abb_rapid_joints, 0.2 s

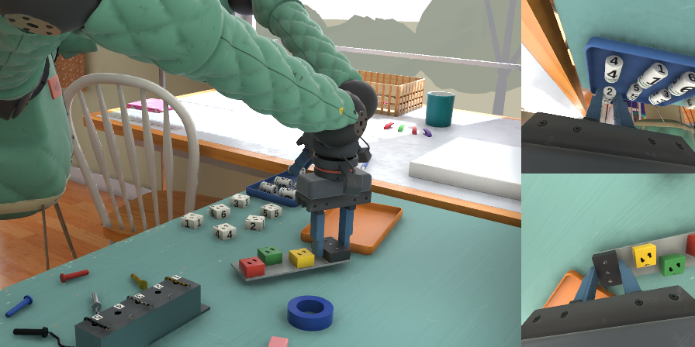R joints -27 113 11 121 98 -64 116, 597 -501 770, 1 0 -100, -98 -20 -1, 37. L joints 105 2 -116 88 122 -101 23, 659 -115 780, -37 50 -79, -81 -59 0, 19. Torso joints 467. Camera 260 -1399 1193, 22 93 -30, 97 -23 2
T_ROB_R: MoveAbsJ [-26.5,112.7,10.7,121.4,98.4,-64.2,115.6], vmax, fine, tool0;
T_ROB_R: g_MoveTo 37.3;
T_ROB_L: MoveAbsJ [105.0,2.4,-115.7,87.8,122.1,-101.2,23.2], vmax, fine, tool0;
T_ROB_L: g_MoveTo 19.3;
Set_torso [466.9];

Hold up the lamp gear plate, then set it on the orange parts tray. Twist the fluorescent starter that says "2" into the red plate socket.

T_ROB_R: MoveAbsJ [-23.2,113.0,10.9,121.6,100.6,-67.2,115.6], vmax, fine, tool0;
T_ROB_R: g_MoveTo 0.3;
T_ROB_L: MoveAbsJ [108.3,4.8,-112.7,91.2,122.1,-97.7,24.7], vmax, fine, tool0;
T_ROB_L: g_MoveTo 0.0;
